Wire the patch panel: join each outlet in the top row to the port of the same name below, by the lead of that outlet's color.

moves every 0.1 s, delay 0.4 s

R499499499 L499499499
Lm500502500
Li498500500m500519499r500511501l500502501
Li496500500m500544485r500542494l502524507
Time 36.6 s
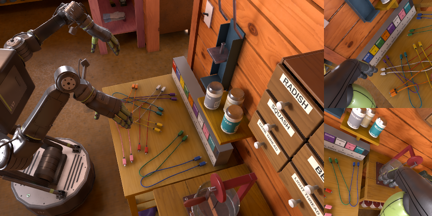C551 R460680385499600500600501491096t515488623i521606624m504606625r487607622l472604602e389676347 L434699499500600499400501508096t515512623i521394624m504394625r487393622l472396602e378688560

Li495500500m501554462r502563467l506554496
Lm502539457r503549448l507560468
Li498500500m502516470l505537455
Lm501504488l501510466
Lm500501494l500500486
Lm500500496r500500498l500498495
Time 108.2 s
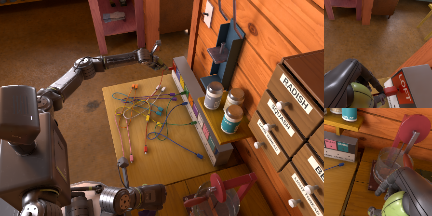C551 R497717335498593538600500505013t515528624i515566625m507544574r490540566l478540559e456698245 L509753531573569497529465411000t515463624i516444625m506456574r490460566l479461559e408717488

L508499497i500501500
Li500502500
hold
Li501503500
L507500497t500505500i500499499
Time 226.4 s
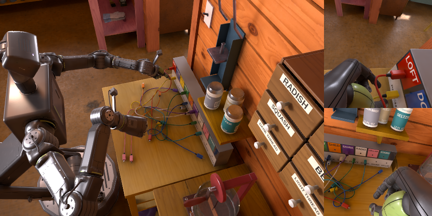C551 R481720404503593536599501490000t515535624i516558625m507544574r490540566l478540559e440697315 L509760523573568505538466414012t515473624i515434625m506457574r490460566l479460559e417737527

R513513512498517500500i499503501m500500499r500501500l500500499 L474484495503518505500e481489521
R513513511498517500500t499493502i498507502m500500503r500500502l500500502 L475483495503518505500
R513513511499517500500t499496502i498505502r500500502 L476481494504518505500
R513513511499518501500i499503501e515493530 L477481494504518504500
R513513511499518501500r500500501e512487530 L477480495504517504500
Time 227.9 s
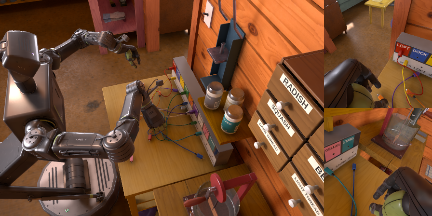C551 R505744422525596513546500411001t515535625i516558625m506544574r490540566l478539559e466688363 L468730513541585467457486411012t515473624i515434625m506457574r490460566l479460559e390722553

R508506505500509500500e499501520 L475484492506517500500
R505504503500507500500 L475486491506517500500
R502502501 L477490492505515500500
L480493493504513500500
L484496494503510500500
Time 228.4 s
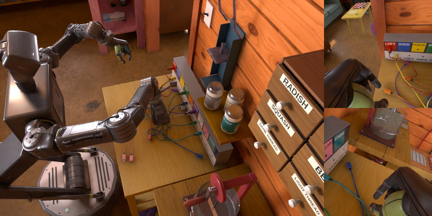C551 R512750427525597505520500402001t515535625i516558625m506544574r490540566l478539559e467686380 L455720510528590466431494428012t515473624i515434625m506457574r490460566l479460559e382716557

L488497495502507500500
L493498497
L498499498500501500500
hold
hold
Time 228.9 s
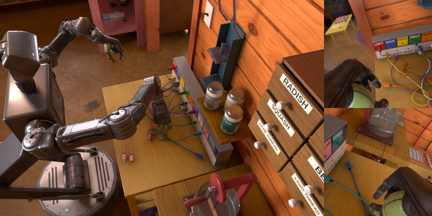C551 R513751428526597503516499401001t515535625i516558625m506544574r490540566l479539559e467688384 L445716507520592468416500446012t515473624i515434625m506457574r490460566l479460559e374714559

hold
hold
R499498498
R500498497 L499499498
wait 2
R499499499
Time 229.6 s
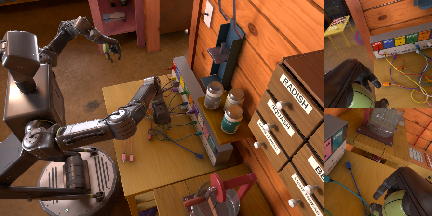C551 R513751427526597503516499401001t515535625i516558625m506544574r490540566l479539559e467688384 L444716507519593468414500449012t515473624i515434625m506457574r490460566l479460559e372713559

hold
B500503500
B500513500
B500526500
B501539500
B501548500
B501553500
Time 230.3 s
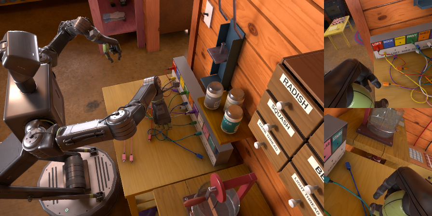C551 R513751427526597504516500401001t515535625i516558625m506544574r490540566l478539559e467687384 L443716506519593468414500449012t515473624i515434625m506457574r490460566l479460559e372713560

B500553500
L500498497 B500549501
B500541501
B501529500
B501515500
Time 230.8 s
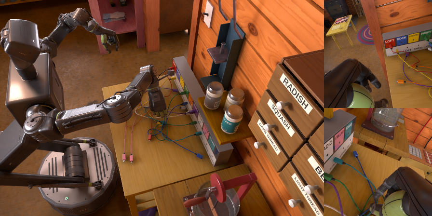C551 R507751448526597503516499401001t515535625i516558625m506544574r490540566l479539559e461687405 L437716528519593467414500448012t515473624i515434625m506457574r490460566l479460559e366713580

hold
hold
hold
hold
hold
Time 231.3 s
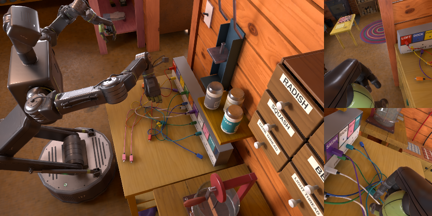C551 R501751468526597503516499401001t515535625i516558625m506544574r490540566l479539559e456687423 L432716547520592467414500448012t515473624i515434625m506457574r490460566l479460559e362713599

hold
hold
hold
R504503499
R508507500 L499499499
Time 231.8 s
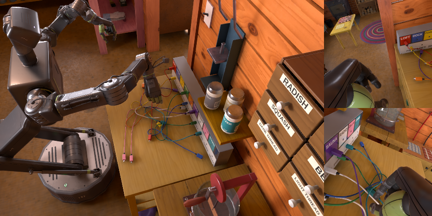C551 R501751467526597504516499401001t515535625i516558625m506544574r490540566l479539559e456687423 L432716546519593468414500448012t515473624i515434625m506457574r490460566l479460559e361713599

R512512501
R515515501
R514518501501500500500
R511518500
R505517499
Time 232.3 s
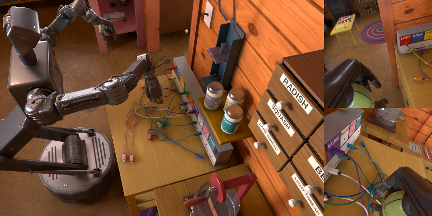C551 R503752467525597503516499401001t515535625i516558625m506544574r490540566l479539559e456689424 L432716546519593468414500448012t515473624i515434625m506457574r490460566l479460559e361713599

R499515499
R497513499
R497510499
R497508499
R498506499
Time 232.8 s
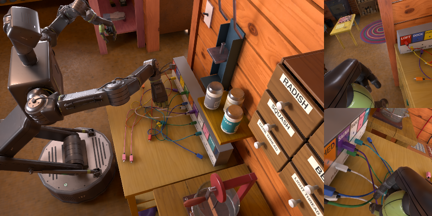C551 R510762468525597504516500401001t515535625i516558625m506544574r490540566l479539559e457696428 L432716546519593468414500448012t515473624i515434625m506457574r490460566l479460559e361713599

R498504498
R498503498
R499501499
hold
hold
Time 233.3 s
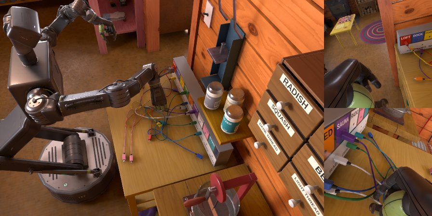C551 R509768468525597504516500401001t515535625i516558625m506544574r490540566l479539559e457699428 L432716546519593468414500448012t515473624i515434625m506457574r490460566l479460559e361713599

hold
hold
Ri499500500
hold
hold
R501502500
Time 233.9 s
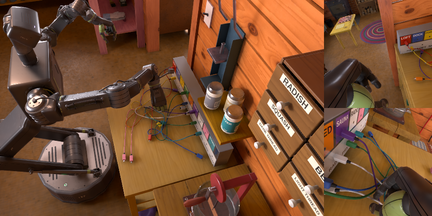C551 R509769468525597504516500401001t515535625i516558625m506544574r490540566l479539559e457699428 L432716546519593468414500448012t515473624i515434625m506457574r490460566l479460559e361713599

R503504500
hold
hold
hold
Rt500506500i500495500
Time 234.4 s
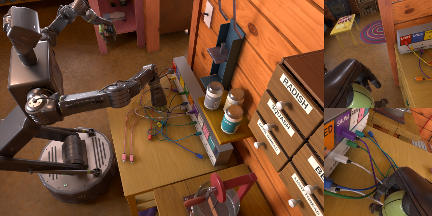C551 R509769468525597504516500401001t515535625i516559626m506544574r490540566l479539559e457699429 L432716546519593468414500448012t515473624i515434625m506457574r490460566l479460559e361713599

hold
Rt501506500i501494500
Rt500507499i501494499
Ri501493498
Rt500506499
Rt501505498i501493498m500500499
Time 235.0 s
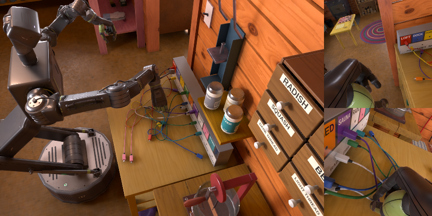C551 R509770468525597504516500401000t515540625i516555626m506544574r490540566l479539559e457700429 L432716546519593468414500448012t515473624i515434625m506457574r490460566l479460559e361713599

Rt501512495i502488496m500500497r500500497l500500498
R498499500t502518492i503481492l501500497
R496499501500498500500m500500497r500500497
R494499503500496500500m500500497r500500497l501501498
R492498504500495500500i501482492m500500497r500500497l501500498
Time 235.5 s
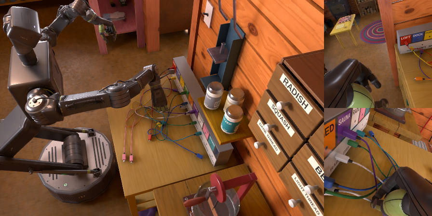C551 R509770468525597504516500401000t514542625i516552626m506544574r490540566l478539559e457700429 L432716546519593468414500448012t515473624i515434625m506457574r490460566l479460559e361713599

R488498508500492500500m500500497r500500497l500500498
R484498512500488500500m500500497r500500497l500500498
R483498514500485500500m500500497l500500498
R483498514500483500500m500500497r500501498l500501498
R484499514501483500500m500500497r500501498
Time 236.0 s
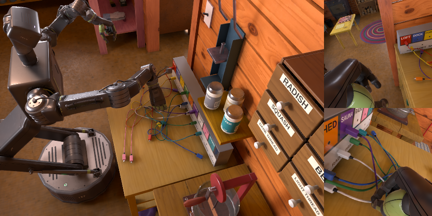C551 R507770470525597506522500402000t513543624i518551626m506544569r490540561l479540555e457699429 L432716546519593468414500448012t515473624i515434625m506457574r490460566l479460559e361713599

R486499514501483500500m500501498l500501499
R488499514500483500500r499501499l500501499
R489499513500483500500m500501499
R490500513500484500500r499501499
R491500513500484500500t504514494i503486494r500502499
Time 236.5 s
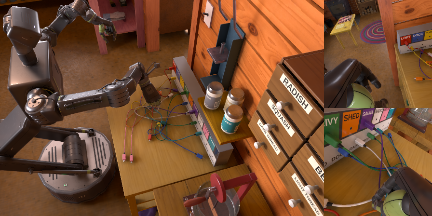C551 R498770479523597513550500413000t512543624i517551625m507544564r490541557l479541552e457696427 L432716546519593468414500448012t515473624i515434625m506457574r490460566l479460559e361713599

R492500511500485500500t503507497i502493497m500501498r500501498l500501498
R495500507501489500500t502503499i500497499m500500501r500501500l501500500
R497499504501493500500t501503499m500499503r500499502l501499502
R498499502500496500500m500499504r500499503l501499503
R499499501500498500500m500499504r500499503l500499503
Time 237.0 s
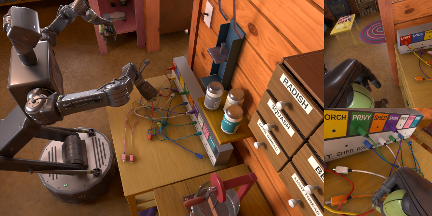C551 R492770487517597519574500433000t513543624i519551626m506545562r490543556l478542551e457694426 L432716546519593468414500448012t515473624i515434625m506457574r490460566l479460559e361713599

R499499501t502503498
Rr500500502
Ri501497499m500500501
Rt501504499
R500496498501499499500t501502499i500499499m500500501l501500501
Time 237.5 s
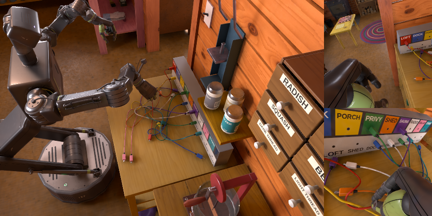C551 R491770489515597521581500441000t513542624i517552626m506544567r490542559l478541554e457693425 L432716546519593468414500448012t515473624i515434625m506457574r490460566l479460559e361713599

R501489498502498499500t501495500i499506501m500500503r500500502l500500502
R503480497504497498500t501487500i499514501m500500505r500499505l500500503
R505472497506496496500t501486500i498515500m500500505l500500502
R508465496507494495500r500499503l500500502
R512460495509493495500t500496501i499504500
R519462493511492494500i499501500r500500501
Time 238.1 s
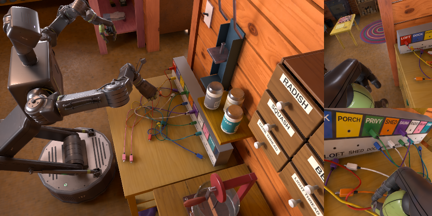C551 R492768489516596522581500442000t514540623i518553626m506544569r490542561l478540555e457692423 L432716546519593468414500448012t515473624i515434625m506457574r490460566l479460559e361713599

R528471491511491494500l501499501
R532492491512491494500t500501500e498507471
R531517492513491495500e502523477
R523533494511492495500l500499501e504533482
R515535494509494496500e503532486
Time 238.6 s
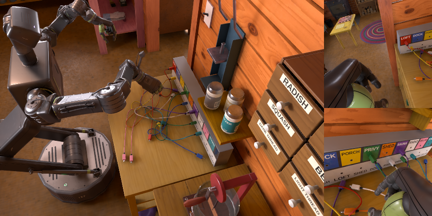C551 R498750488521590538588500452015t514526624i516568626m506544574r490540566l478540558e455685409 L432716546520593467414500448012t515473624i515434625m506457574r490460566l479460559e361713599

R509530496508495497500e502527491
R505522497506496498500
R502514498503498499500
R501506499i499499500
R500502499501500500500
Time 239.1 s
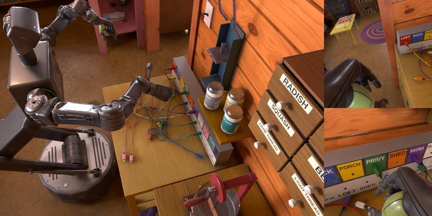C551 R513758485521578558594500466014t514527624i515567626m506544574r490540566l479539560e456696397 L432716546519593468414500448012t515473624i515434625m506457574r490460566l479460559e361713599

Ri500498499
Rt501501500i500498499
R500499500
R501502503500501500500
R503507507500503500500
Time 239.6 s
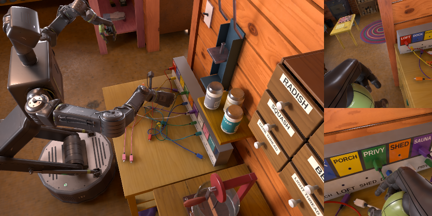C551 R514764484521574564595500470014t514527624i515566626m507544574r490540566l478539560e456702395 L432716546519593468414500448012t515473624i515434625m506457574r490460566l479460559e361713599

R505511510500504500500i500501500
R506513512500504500500
R507514513500503500500
R506515513500502500500
R505512511i500501501
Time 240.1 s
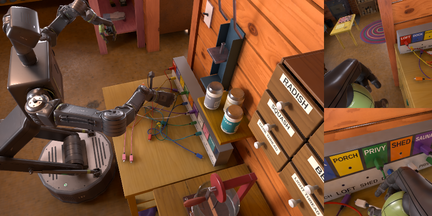C551 R515767486522574563594500467012t515528624i515564625m507544574r490540566l478539560e457703397 L432716546519593468414500448012t515473624i515434625m506457574r490460566l479460559e361713599

R503508508500501500500
R502505505
R501502502
R501500501i499500500
hold
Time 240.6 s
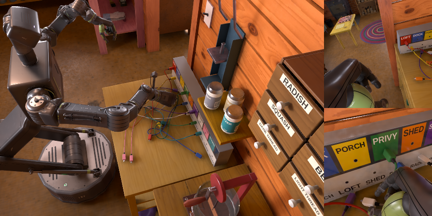C551 R519774493525574562593499463012t515528624i515566626m507544574r490540566l478539560e458709407 L432716546519593468414500448012t515473624i515434625m506457574r490460566l479460559e361713599

hold
Ri500500499
Rt500504500i501493499
Rt500505500i501494500
hold
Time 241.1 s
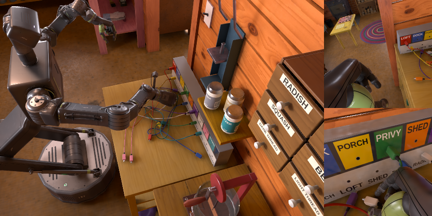C551 R519775494526574562592499462013t515528624i515566626m507544574r490540566l478539560e458711409 L432716546519593468414500448012t515473624i515434625m506457574r490460566l479460559e361713599

Rt500504500i501495500
Rt500504500i501494500
Rt500502499i500497499
Rt500509498i501490497m500500499r500500499l500501499
Rt501515496i502485495m500500497r500500497l501500497
Rt501517495i503483494l501501497
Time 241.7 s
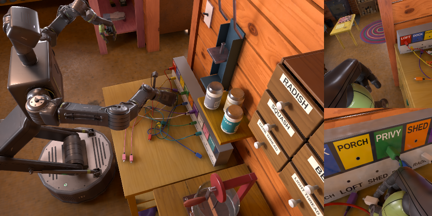C551 R519775494526574562592499462005t515532625i516560626m507544574r490540566l478539560e458711409 L432716546519593468414500448012t515473624i515434625m506457574r490460566l479460559e361713599

Rm500500497r500500497
Rm500500497r500500497l501501498
Rm500500497r500500497l500500498
hold
Rm500500497r500500497l500500498
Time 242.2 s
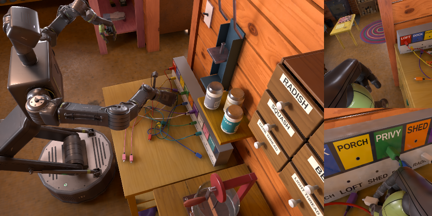C551 R519775494526574562592499462003t515534625i516558626m507544571r490540563l479539557e458711409 L432716546519593468414500448012t515473624i515434625m506457574r490460566l479460559e361713599

R499499499
R499497499m500500497r500501497l500501498
R500493499
R499488498m500500497l500501498
R498484496m500501498r499501499
R498483494
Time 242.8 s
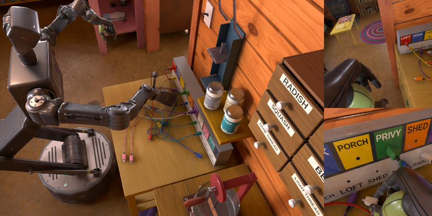C551 R519775494526574562593499462003t515534625i516558626m507544566r490540559l479540554e458711409 L432716546519593468414500448012t515473624i515434625m506457574r490460566l479460559e361713599

R498485493
R498490495r500501499l500501500
hold
hold
hold
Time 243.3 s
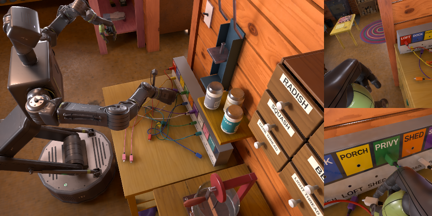C551 R519770493526574562593500462003t514534624i516558626m507545563r490542557l478541551e458707407 L432716546519593468414500448012t515473624i515434625m506457574r490460566l479460559e361713599

R498493496501502501500t503519493i503481492
R496486493502504502500t504528489i505472487e499491495
R495479489502507502500t504530487i505470485e498487492
R494475485503509502500i506470485e497484490
R495471479504512503500
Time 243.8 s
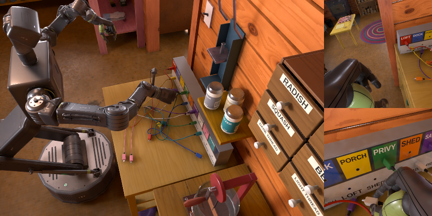C551 R518767492525574562592500462003t514534624i516558626m507545563r490543556l478542551e458706405 L432716546519593468414500448012t515473624i515434625m506457574r490460566l479460559e361713599

R497469472505515504500r500501500
R499471468505516504500
R502475465505517504500
R506481462506517504500
R509486460506516503500
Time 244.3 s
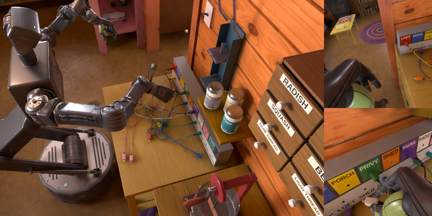C551 R516754484533572561584507446002t513534624i516558626m507545563r490543556l478542551e457699400 L432716546519593468414500448012t515473624i515434625m506457574r490460566l479460559e361714599

R511493458505515502500
R513497459505514501500
R515500460505514501500e493502483
R517503461506514501500e494502486
R518506462506514501500
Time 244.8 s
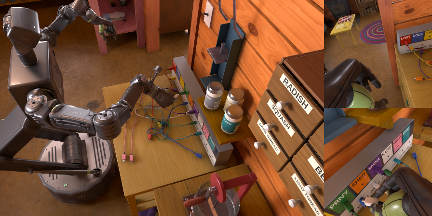C551 R520744463547568556563519425002t513534624i516558626m507545563r490543556l478542551e453694388 L432716546519593468414500448012t515473624i515434625m506457574r490460566l479460559e361714599

R519510464505514501500
R519512471504512500500
R517513478504510500500
R514512485503508500500
R511510491502506500500
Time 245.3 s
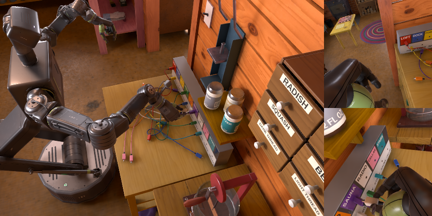C551 R529746442559564549541529413002t513534624i516558626m507545563r490543556l478542551e449696379 L432716546519593468414500448012t515473624i515434625m506457574r490460566l479460559e361713599

R507508495501504500500
R505505497501502499500
R502502498
hold
hold
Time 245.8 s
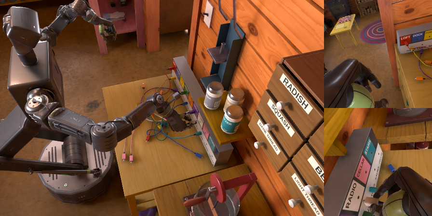C551 R538753432566562542526534410002t513534624i516558626m507545563r490543556l478542551e450701380 L432716546519593468414500448012t515473624i515434625m506457574r490460566l479460559e361713599

hold
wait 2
R501499501500502502500
R503499502499504503500
R504498503
R504498502
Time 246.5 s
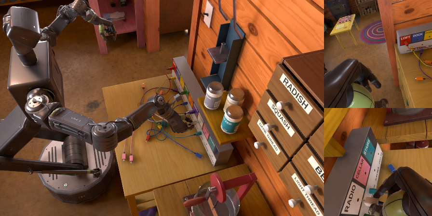C551 R539754431567561542526534410002t513534624i516558626m507545563r490543556l478542551e450702380 L432716546519593468414500448012t515473624i515434625m506457574r490460566l479460559e361713599

R503499500
R502499500
R502499501
R503499501
R503498501
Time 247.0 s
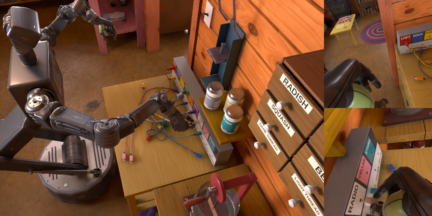C551 R541754432567563539521534408002t513534624i516558626m507545563r490543556l478542551e452702384 L432716546519593468414500448012t515473624i515434625m506457574r490460566l479460559e361713599

R503498501
hold
hold
hold
R503499503500501500500t507532485i507467483
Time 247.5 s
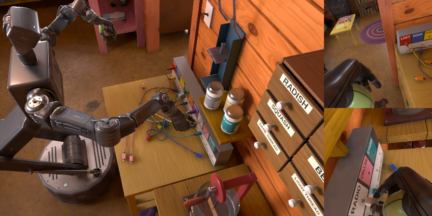C551 R542754433567563539521534408002t513535624i516558626m507545563r490543556l478542551e453702385 L432716546519593468414500448012t515473624i515434625m506457574r490460566l479460559e361713599

R505499504t508533484i507467482
R506499505
R506498506501500500500t508532485
R507498507
R508499507
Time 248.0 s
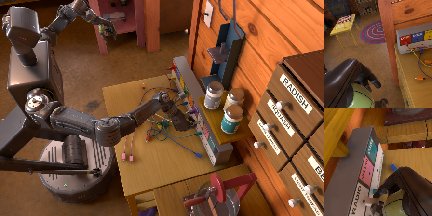C551 R543754433567563538521534408002t512535624i516558626m507545563r490543556l478542551e453702386 L432716546519593468414500448012t515473624i515434625m506457574r490460566l479460559e361713599

hold
R504499506
R504499506500499499500
hold
R504499505t507524490i505473488
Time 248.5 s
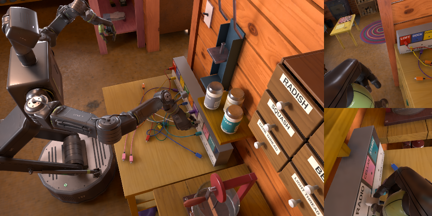C551 R544754434567564538519534408001t511536624i516558626m507545563r490543556l478542551e454702389 L432716545520593468414500448012t515473624i515434625m506457574r490460566l479460559e361713599

R502499503t502509498i501490497
R500499500t500499500i500501500
R500499500t500497500i500503500
Rt500495500i499504500
R498498500t502492500i499506499m500498503r500498503l501498503
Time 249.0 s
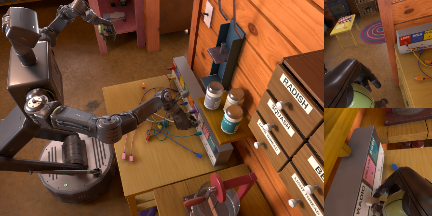C551 R544754434567564537519534408001t511536624i516559626m507545563r490543556l478542551e454702389 L432716545520593468414500448012t515473624i515434625m506457574r490460566l479460559e361713599

R496497498t503495501m500499503r500499503l500499503
Rt503498500i500502499m500499507r500498506l500499504
Rt502500500m500500505r500499504l500499502
Rl500500502
Rt501500500m499500502r500500502l500500502
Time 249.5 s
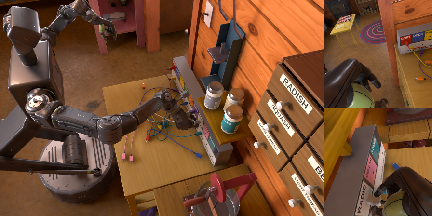C551 R545754434567563538520534408010t511530624i515564626m507545564r490543557l478542552e454702388 L432716546519593468414500448012t515473624i515434625m506457574r490460566l479460559e361713599

R499498500m499500502r500500502
R496496498m500500502r500500502l500500502
R492493496m500500502r500500502l501500501
R487489494i500499500m500500502
R482486493m500500502l501499501
